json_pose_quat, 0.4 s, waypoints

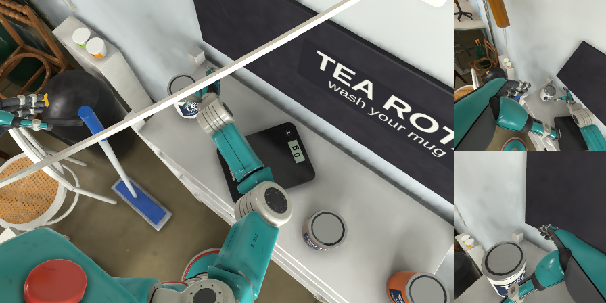R 502 -122 148, 41 62 -67, 84 -54 0, 63, tips 10 -24 70, 14 87 70, 2 88 71, -8 88 68, -20 83 55. L 325 60 430, 21 -81 -55, -80 -47 38, 63, tips 10 8 81, 14 -69 82, 3 -70 83, -8 -70 80, -19 -69 68. Camera 90 -221 839, 33 5 -94, -9 -99 -8
{"right": {"position": [0.502, -0.122, 0.148], "rotation": [0.195, -0.802, -0.436, -0.359], "gripper": 0.063, "thumb": [0.010, -0.024, 0.070], "index": [0.014, 0.087, 0.070], "middle": [0.002, 0.088, 0.071], "ring": [-0.008, 0.088, 0.068], "little": [-0.020, 0.083, 0.055]}, "left": {"position": [0.325, 0.060, 0.430], "rotation": [0.369, 0.803, -0.361, 0.298], "gripper": 0.063, "thumb": [0.010, 0.008, 0.081], "index": [0.014, -0.069, 0.082], "middle": [0.003, -0.070, 0.083], "ring": [-0.008, -0.070, 0.080], "little": [-0.019, -0.069, 0.068]}}

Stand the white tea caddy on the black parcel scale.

{"right": {"position": [0.520, -0.088, 0.108], "rotation": [0.195, -0.803, -0.436, -0.357], "thumb": [0.010, -0.025, 0.069], "middle": [0.003, 0.088, 0.071], "ring": [-0.008, 0.089, 0.068], "little": [-0.020, 0.083, 0.053]}, "left": {"position": [0.326, 0.061, 0.429]}}
